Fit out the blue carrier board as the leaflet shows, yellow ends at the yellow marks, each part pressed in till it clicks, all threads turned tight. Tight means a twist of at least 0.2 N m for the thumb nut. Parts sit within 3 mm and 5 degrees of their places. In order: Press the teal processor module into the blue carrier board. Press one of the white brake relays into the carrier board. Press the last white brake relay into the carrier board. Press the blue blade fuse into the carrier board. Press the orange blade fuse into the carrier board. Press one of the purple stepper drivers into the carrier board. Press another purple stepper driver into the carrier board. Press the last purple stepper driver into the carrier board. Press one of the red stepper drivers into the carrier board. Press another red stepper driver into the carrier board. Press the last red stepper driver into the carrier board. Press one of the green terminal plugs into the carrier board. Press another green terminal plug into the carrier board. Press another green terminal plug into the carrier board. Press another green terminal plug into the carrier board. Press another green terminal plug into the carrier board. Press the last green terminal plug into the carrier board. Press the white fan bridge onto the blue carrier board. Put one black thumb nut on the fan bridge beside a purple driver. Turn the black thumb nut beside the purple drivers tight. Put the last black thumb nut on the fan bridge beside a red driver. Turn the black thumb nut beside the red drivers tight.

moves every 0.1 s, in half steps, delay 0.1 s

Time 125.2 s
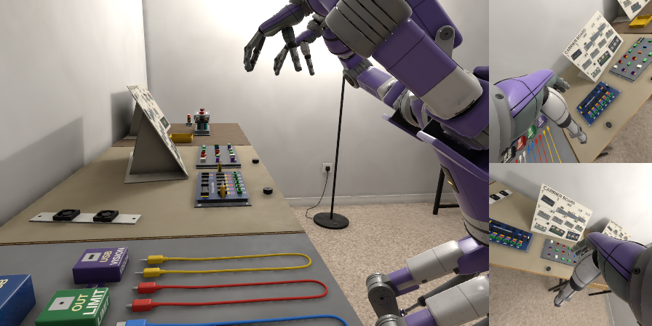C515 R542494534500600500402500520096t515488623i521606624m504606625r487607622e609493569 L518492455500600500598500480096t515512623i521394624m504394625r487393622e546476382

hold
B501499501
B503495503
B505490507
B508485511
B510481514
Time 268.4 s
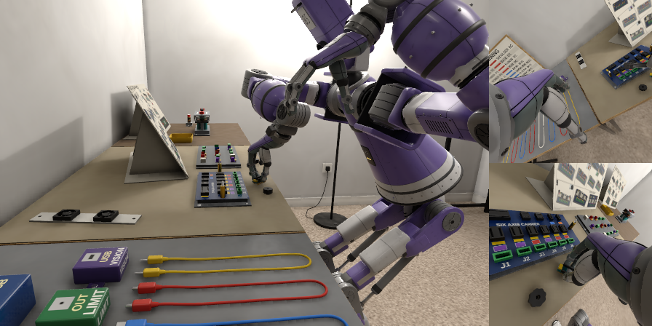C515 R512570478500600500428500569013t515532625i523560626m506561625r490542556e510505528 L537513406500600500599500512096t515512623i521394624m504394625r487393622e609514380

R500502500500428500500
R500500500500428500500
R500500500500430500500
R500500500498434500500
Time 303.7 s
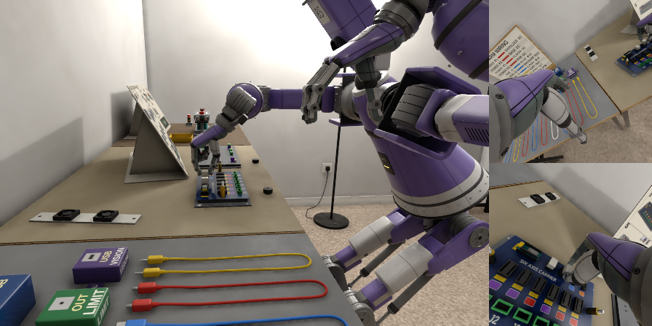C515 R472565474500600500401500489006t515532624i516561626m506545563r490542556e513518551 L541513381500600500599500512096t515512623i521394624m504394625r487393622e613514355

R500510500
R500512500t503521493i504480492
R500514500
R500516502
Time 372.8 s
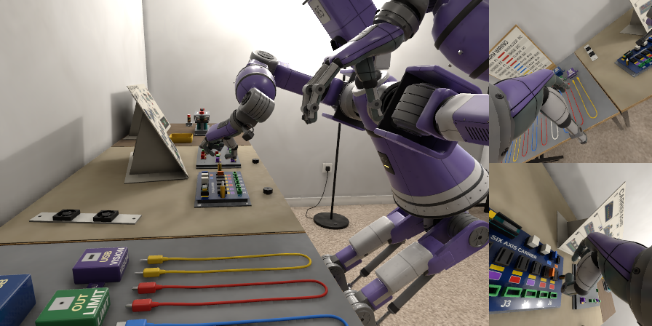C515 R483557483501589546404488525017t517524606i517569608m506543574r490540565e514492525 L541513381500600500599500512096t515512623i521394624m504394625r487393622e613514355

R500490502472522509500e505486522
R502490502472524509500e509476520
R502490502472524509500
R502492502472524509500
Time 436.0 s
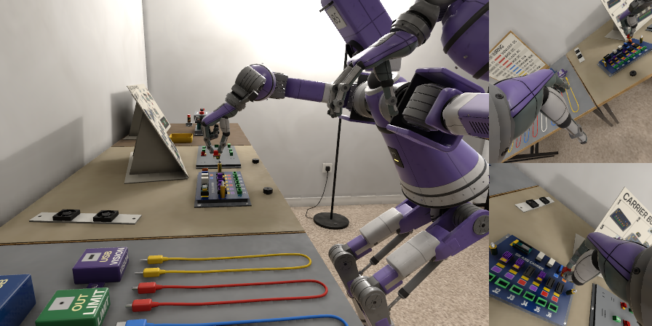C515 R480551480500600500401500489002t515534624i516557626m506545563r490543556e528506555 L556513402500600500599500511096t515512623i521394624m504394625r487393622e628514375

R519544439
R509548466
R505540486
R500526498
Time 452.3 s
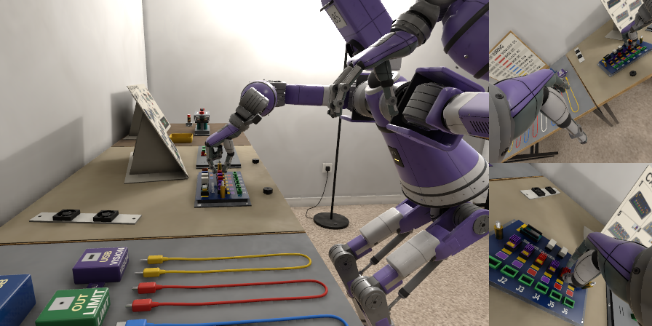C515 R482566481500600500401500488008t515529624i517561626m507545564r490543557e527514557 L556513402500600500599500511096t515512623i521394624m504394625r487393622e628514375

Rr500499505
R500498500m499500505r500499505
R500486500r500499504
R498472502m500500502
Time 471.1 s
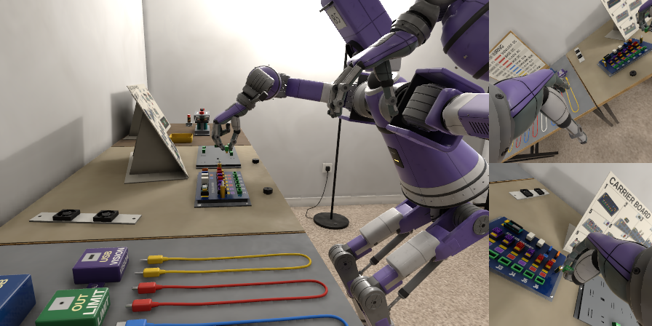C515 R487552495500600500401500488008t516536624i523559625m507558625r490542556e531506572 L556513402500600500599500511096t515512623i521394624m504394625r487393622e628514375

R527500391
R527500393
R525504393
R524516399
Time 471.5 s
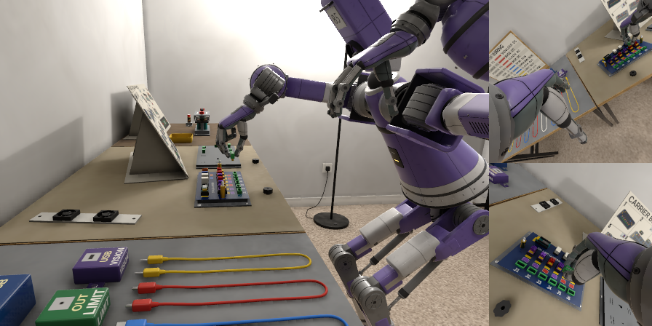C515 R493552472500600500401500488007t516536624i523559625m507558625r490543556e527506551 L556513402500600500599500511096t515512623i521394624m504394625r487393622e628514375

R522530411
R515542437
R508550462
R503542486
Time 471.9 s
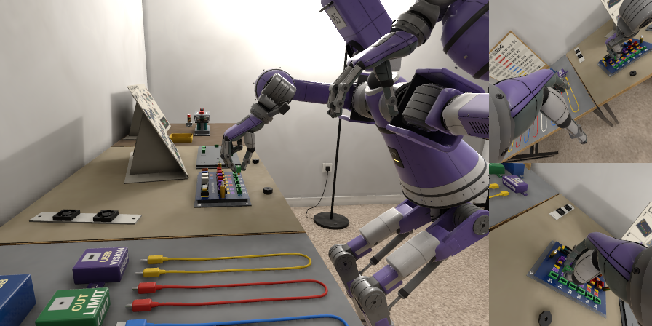C515 R497557454500600500401500488007t516536624i523559625m507558625r490543556e529508532 L556513402500600500599500511096t515512623i521394624m504394625r487393622e628514375

R500526496
hold
R500504500
hold
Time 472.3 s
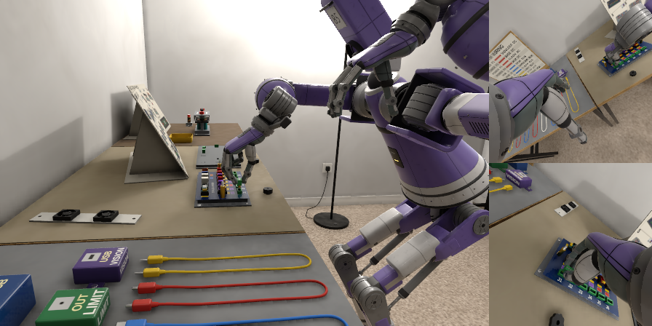C515 R498564452500600500401500488007t516536624i523559625m507558625r490543556e529512530 L556513402500600500599500511096t515512623i521394624m504394625r487393622e628514375

R500500502
hold
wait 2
R500504500
R502506500
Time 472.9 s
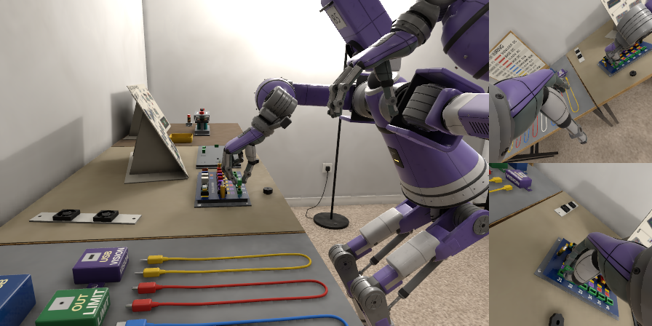C515 R498564452500600500401500488007t516536624i523559625m507558625r490543556e529512531 L556513402500600500599500511096t515512623i521394624m504394625r487393622e628514375

hold
hold
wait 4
R500504502t502515495i499493498m499491496
R500508502t502520493i499490497m499489495
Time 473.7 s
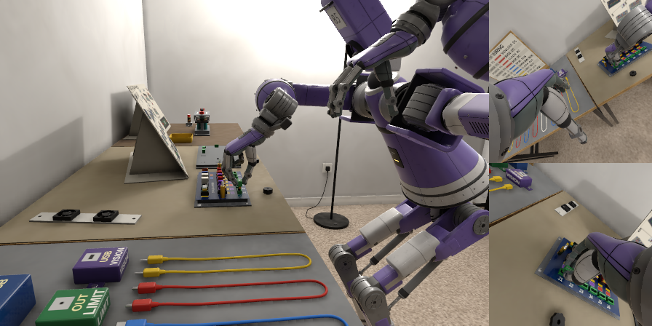C515 R498565452500600500401500488007t516536624i523559625m507558625r490543556e529512531 L556513402500600500599500511096t515512623i521394624m504394625r487393622e628514375

R500510500t502520492
R500510500t502520492
R502512500
R502516500
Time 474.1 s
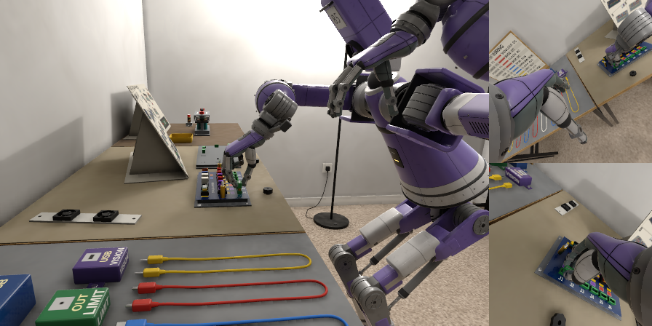C515 R498566452500600500401500488006t516536624i524558625m506557625r490543556e529513531 L556513402500600500599500511096t515512623i521394624m504394625r487393622e628514375

hold
R502514502
hold
hold
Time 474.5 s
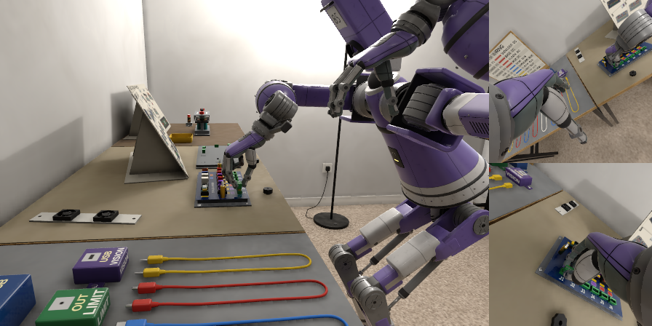C515 R498566452499600499401499488006t516536623i524558625m506557624r490543556e529513531 L556513402500600500599500511096t515512623i521394624m504394625r487393622e628514375

R502518502t502524490i497488495m499488494
R500522504
R500524504t503525489
R500526504502500498500t502526489
R500528504
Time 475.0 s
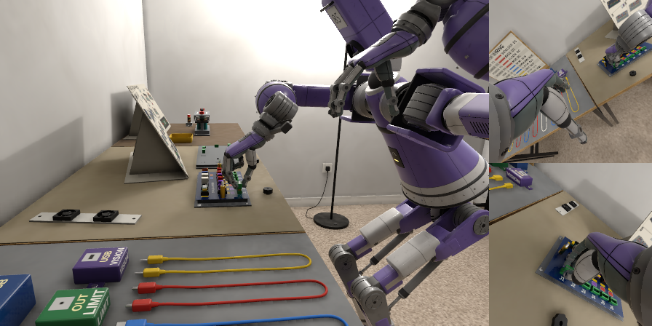C515 R498567452499600499401499488006t516536623i523558625m506557623r490543556e528513531 L557513402500600500599500511096t515512623i521394624m504394625r487393622e628514375

R500530504
hold
hold
hold
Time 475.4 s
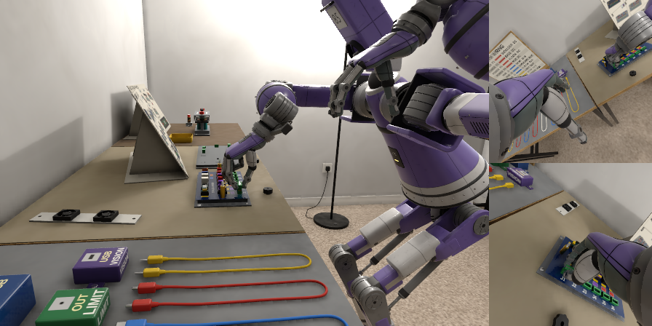C515 R498567451499600499401499488006t516536624i523558625m506557623r490543556e529514531 L557513402500600500599500511096t515512623i521394624m504394625r487393622e628514375

R500516508
R500506508
R500500506
R500496506
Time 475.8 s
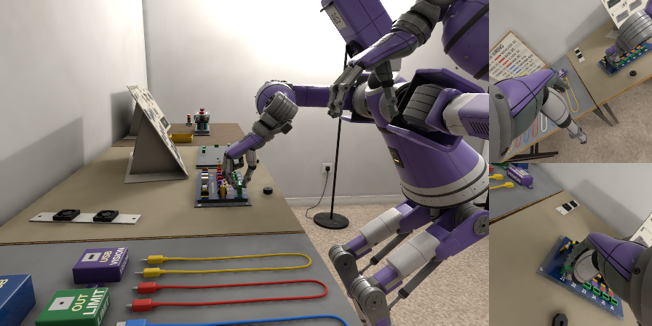C515 R498567451499600500401499488006t516536624i524558625m507557624r490543556e529513531 L556513402500600500599500511096t515512623i521394624m504394625r487393622e628514375

hold
hold
hold
R500494502t502521491i498490496m499489495
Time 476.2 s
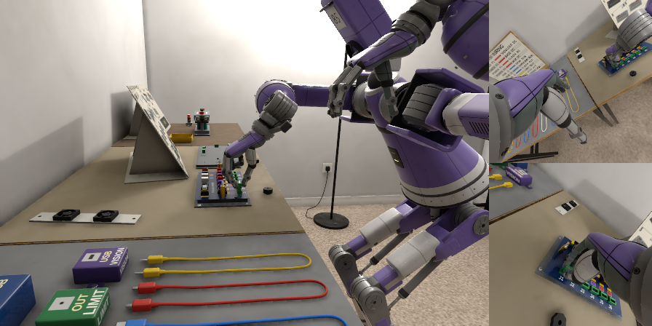C515 R498566452500600500401500488006t516537624i524558625m507558624r490543556e529513531 L556513402500600500599500511096t515512623i521394624m504394625r487393622e628514375

R500490500t501517493i498491497m499490496
R500486498t501515495i499493498m499492497
R502488498t501514496
R500492500t501513496i499493498m500493497
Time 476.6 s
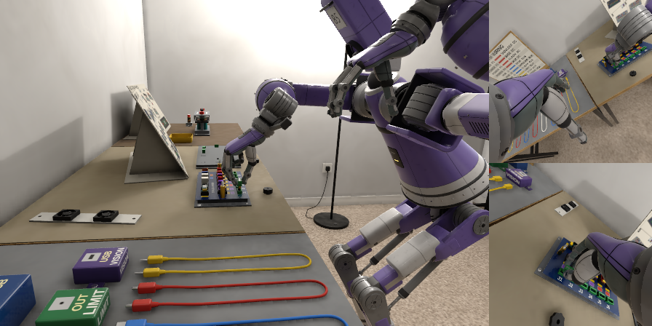C515 R498564452500600500401500488007t516536624i523559625m506557625r490543556e529512531 L556513402500600500599500511096t515512623i521394624m504394625r487393622e628514375

Rt501512496i499494498
Ri499495498
Rt500511496m499494497
hold
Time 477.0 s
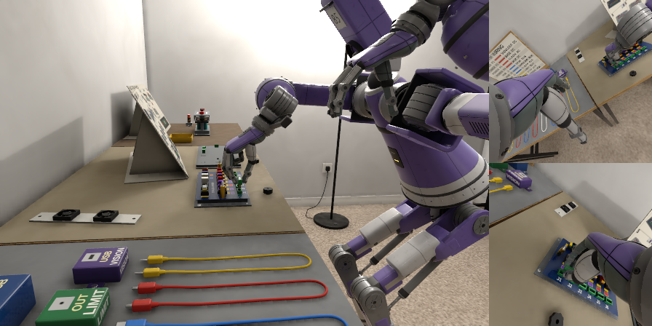C515 R498563452500600500401500488007t516536624i524559625m507557625r490543556e529511531 L556513402500600500599500511096t515512623i521394624m504394625r487393622e628514375

hold
hold
R500506500492496500500
R500510500484492501500
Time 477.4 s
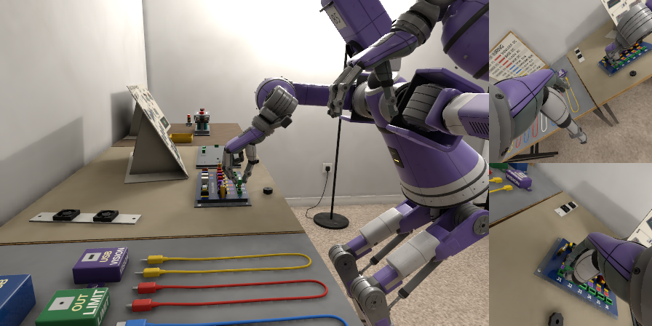C515 R498564452500600498401500487007t516535624i523559625m506557625r490543556e528512532 L556513402500600500599500511096t515512623i521394624m504394625r487393622e628514375

R500508500486492501500
hold
hold
Rt501510497i499496499
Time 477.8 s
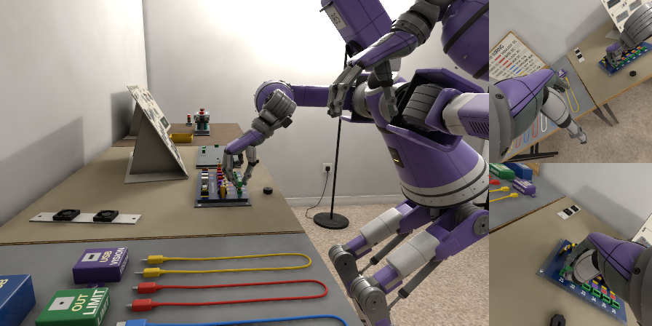C515 R498565451499600492401498484007t516535624i523559625m506557625r490543556e528513535 L556513402500600500599500511096t515512623i521394624m504394625r487393622e628514375

hold
R500500502
hold
hold
hold
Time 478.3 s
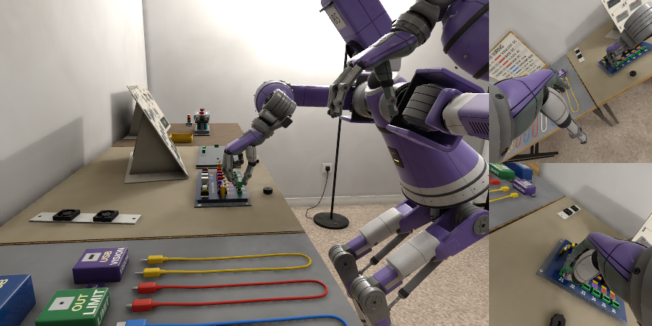C515 R498565452500600492401498484008t516535624i523559625m506557624r490543556e528513536 L556513402500600500599500511096t515512623i521394624m504394625r487393622e628514375

R500504500t501516494i499492497m500492496
R500506500t501521492i499490497m500489495
R500510500
R500512500t501521492
R500514502i498490496m498489494
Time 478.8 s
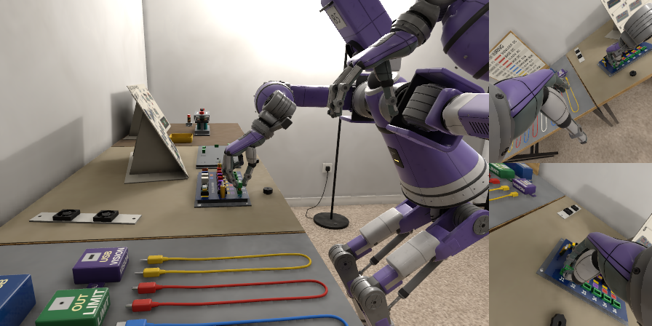C515 R498566452499600492401498484006t516536624i524558625m507557624r490543556e528514536 L556513402500600500599500511096t515512623i521394624m504394625r487393622e628514375

R502514502
hold
R500512502
R500512502
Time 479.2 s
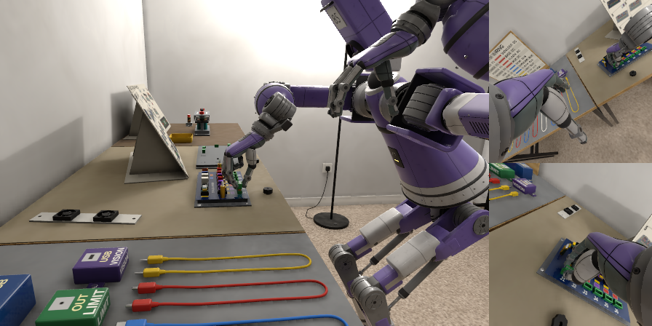C515 R498567452499600491401498484006t516536624i523558625m505556624r490543556e528515536 L556513402500600500599500511096t515512623i521394624m504394625r487393622e628514375

hold
Rt502524490i498489496m500488494
R500516502t502526489m500487494
R500520502i498488496
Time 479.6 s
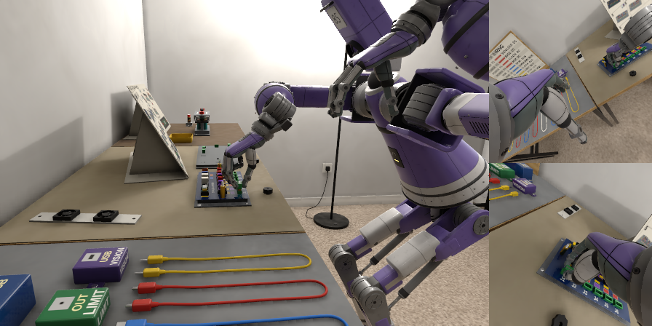C515 R498567452499600491401498484006t516536624i523558625m505556624r490543556e528515536 L556513402500600500599500511096t515512623i521394624m504394625r487393622e628514375

R500522504
R500522504
R500524502i498488495
R500522502
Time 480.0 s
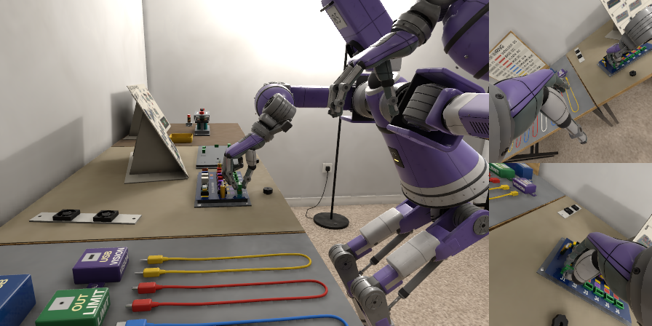C515 R498568452499600491401498484006t516536624i523558625m506557624r490543556e528515536 L556513402500600500599500511096t515512623i521394624m504394625r487393622e628514375

hold
hold
R502514500
R502506500m500488495
R502500500
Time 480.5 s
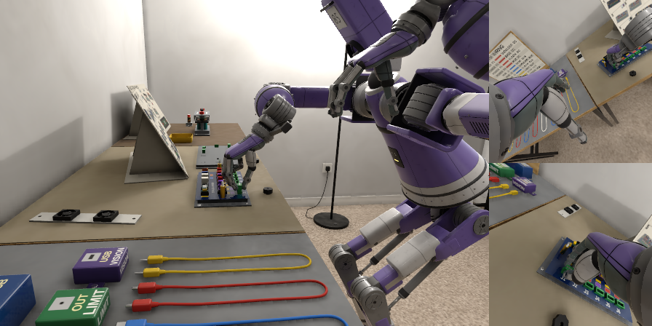C515 R498568452499600491401497484006t516536624i523558625m506557624r490543556e528515536 L556513402500600500599500511096t515512623i521394624m504394625r487393622e628514375

R502496500
R500496498
R500496498
hold
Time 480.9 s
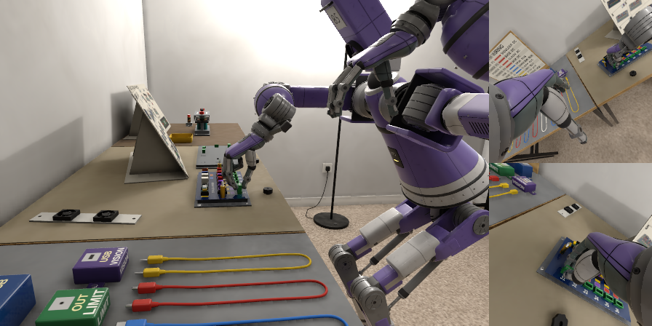C515 R498568452500600492401498484006t516536624i523558625m507557625r490543556e528515536 L556513402500600500599500511096t515512623i521394624m504394625r487393622e628514375

hold
Rt501514495i499493498m499493497
R502498500t500501500i500500501m500499500
Rt500499500i500501500m500501500
Rt500498500i500501500m500501500
R500500498t500498499i500502499m500502499
Rt500498499i500502499m500502499
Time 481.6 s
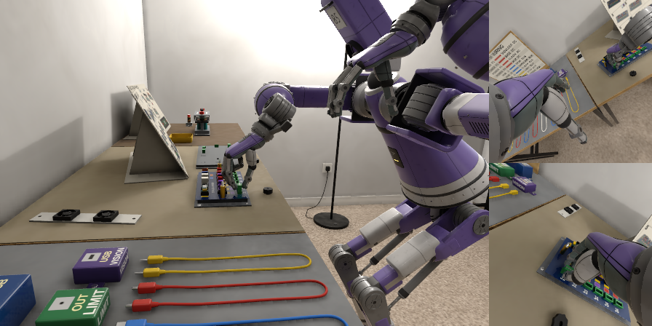C515 R498567452499600492401498484011t516534624i523561626m507559626r490543556e528515536 L556513402500600500599500511096t515512623i521394624m504394625r487393622e628514375

R500500500t500494500i500507499m500508499r500499504
Ri500506500m500507500r500498506
Rt499495501i501503501m499505501r500498508
R500498500
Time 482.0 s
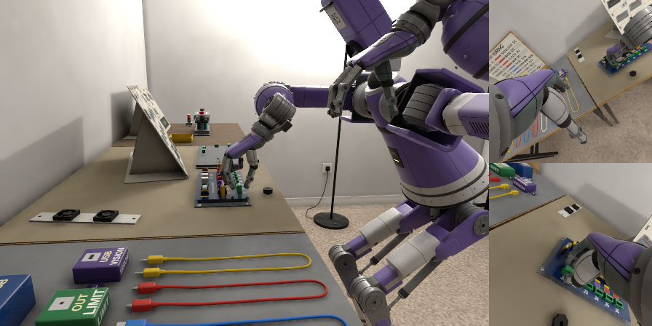C515 R498567452500600492401498484022t516529624i523567625m507566625r490541560e528515536 L556513402500600500599500511096t515512623i521394624m504394625r487393622e628514375

R500488500r500499504
R500474504
R499454516
R497442534r500500501
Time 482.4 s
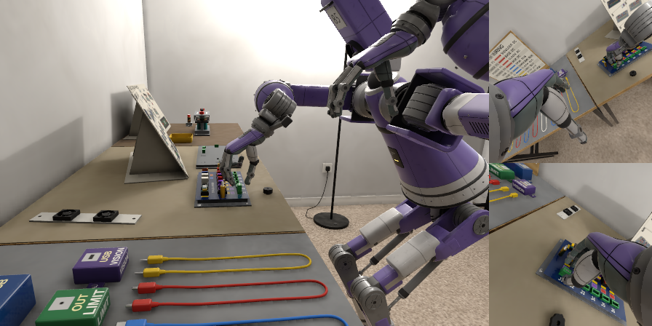C515 R498564452499600492401498484024t515527625i524566626m506567626r490540565e528513536 L556513402500600500599500511096t515512623i521394624m504394625r487393622e628514375

R493450562502502500500
R492468588
R492484600502500498500
R490494606504500498500
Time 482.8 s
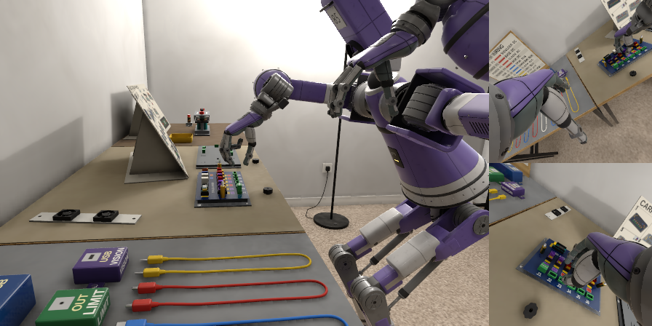C515 R497554467499600493401498485024t515527625i524566626m506567626r490540566e527508548 L556513402500600500599500511096t515512623i521394624m504394625r487393622e628514375

R490500606504502498500
R490500606
R489500608502502498500
R492500606504502498500
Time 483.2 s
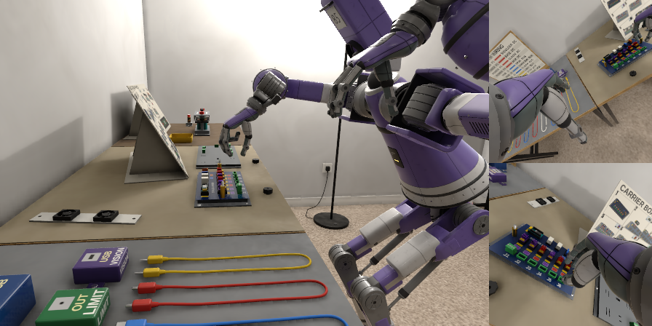C515 R494554490500600494401499485024t515527625i524566626m506567626r490540566e530508569 L556513402500600500599500511096t515512623i521394624m504394625r487393622e628514375

R490502606e540500590
R490500606504500500500e546496586
R490500606
R492500604502502500500
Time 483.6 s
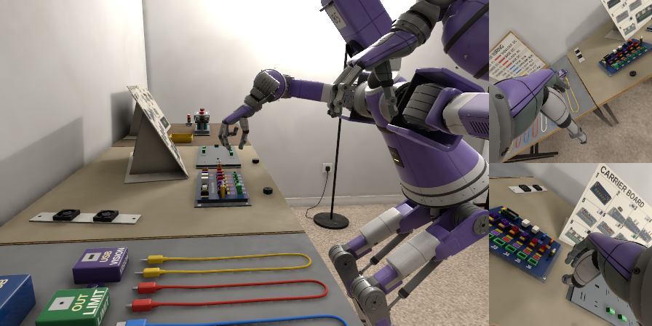C515 R492554513500600497401499486024t515527625i524566626m506567626r490540566e539508589 L556513402500600500599500511096t515512623i521394624m504394625r487393622e628514375

R490500606
R489500608504502498500
R489500608
R490504606504502500500
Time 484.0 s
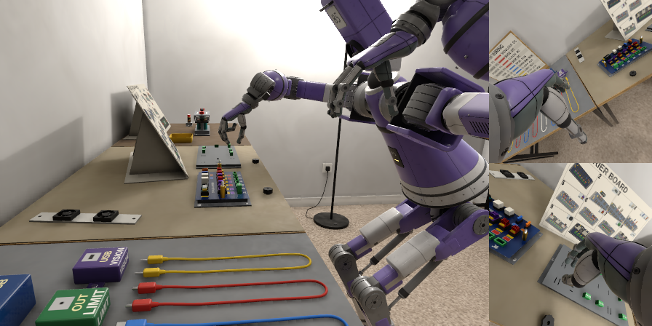C515 R490554536500600498401500487024t515527625i524566626m506567626r490540566e551510604 L556513402500600500599500511096t515512623i521394624m504394625r487393622e628514375

R492514600
R492526592
R493536564
R496542538e521506513
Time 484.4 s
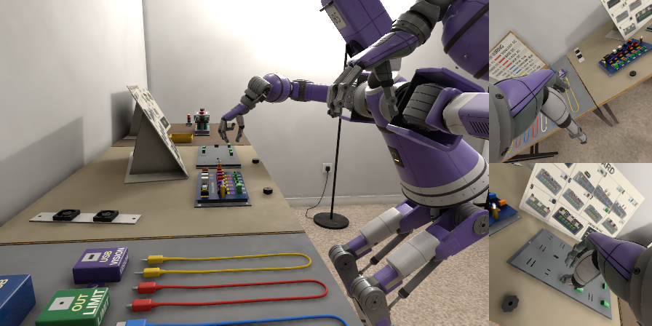C515 R488558556500600499401500488024t515527625i524566626m506567626r490540566e563513614 L556513402500600500599500511096t515512623i521394624m504394625r487393622e628514375

R499538518
R500524506
R500514500
hold
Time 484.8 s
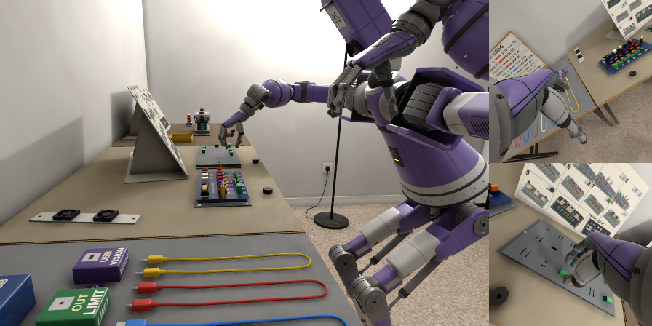C515 R488564560500600500401500488024t515527625i524566626m506567626r490540566e567514616 L556513402500600500599500511096t515512623i521394624m504394625r487393622e628514375

hold
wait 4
R498506500
R498514500
R500520500502498500500
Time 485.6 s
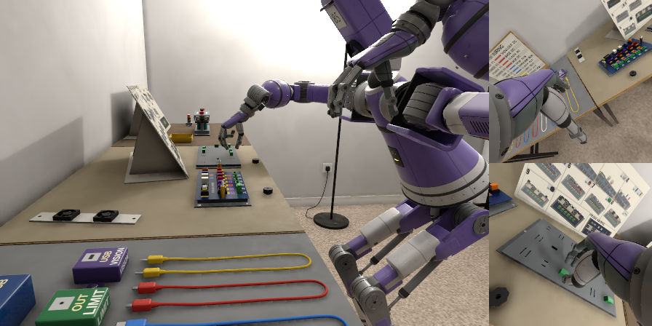C515 R488565559500600500401500488024t515527625i524566626m506567626r490540566e566515616 L556513402500600500599500511096t515512623i521394624m504394625r487393622e628514375

R500520500
R500516500
R500512502t500503500i500496500m500497500
R500508502t500506500i500494500m500494500
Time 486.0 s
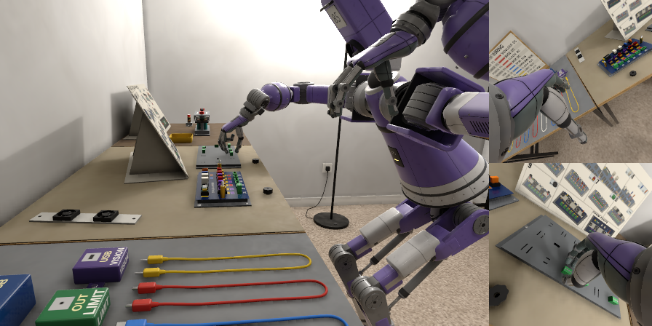C515 R488569559500600501401500487024t515527625i524566626m506567626r490540566e566516616 L556513402500600500599500511096t515512623i521394624m504394625r487393622e628514375

R500504500i500494500
R500502500t500505500i500493500m500494500
R500502500t500505500i500494500m500494500
Rt500505500i500493500m500494500
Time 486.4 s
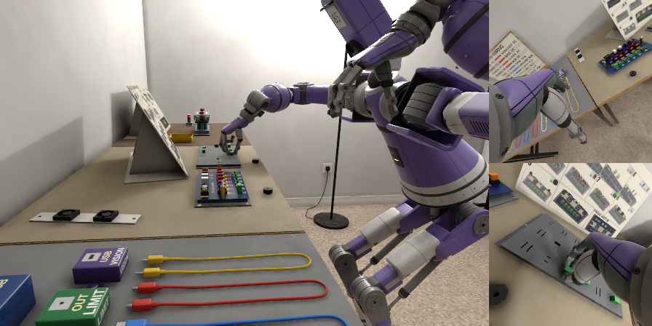C515 R488570559500600501401500487012t515533625i524560626m506561626r490540566e566516616 L556513402500600500599500511096t515512623i521394624m504394625r487393622e628514375

R500502500t500501499i499497499m500499499
Rt500505498i499495498m500498498
Rt501510496i498494497m500496497r500500497
R500498500t501513496i498492497m500494497
